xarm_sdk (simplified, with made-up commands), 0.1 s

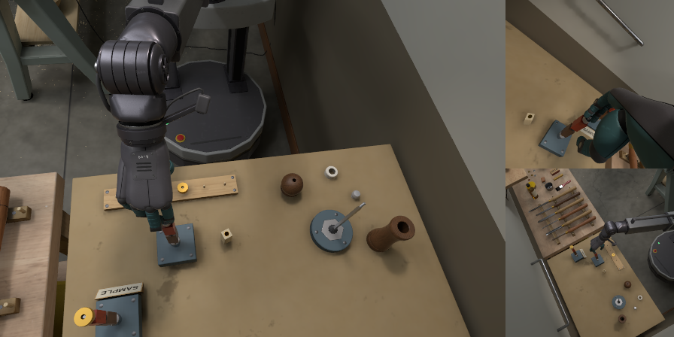R 838 -204 1089, 1 0 -100, 99 -13 1, 35, tips 15 23 122, 24 73 123, 6 72 122, -9 31 78, -18 32 70. Base. Camera 1041 -157 1616, -41 20 -89, 22 97 11
arm.set_servo_cartesian([837.9, -203.7, 1089.5, 179.4, 0.0, 82.5])
arm.set_gripper_position(315)
arm.move_thumb(15.2, 22.9, 121.7)
arm.move_index(23.8, 72.7, 123.1)
arm.move_middle(6.5, 72.2, 122.2)
arm.move_ring(-9.1, 31.4, 78.4)
arm.move_little(-18.5, 31.9, 70.5)
base.move(0.0, 0.0, 0.0)

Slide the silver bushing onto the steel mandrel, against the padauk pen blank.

arm.set_servo_cartesian([836.2, -203.1, 1078.4, 180.2, 0.0, 82.5])
arm.set_gripper_position(319)
arm.move_thumb(15.4, 22.2, 121.8)
arm.move_index(23.2, 73.0, 123.1)
arm.move_middle(6.5, 73.2, 124.2)
arm.move_ring(-9.3, 31.2, 78.4)
arm.move_little(-18.1, 32.2, 71.2)
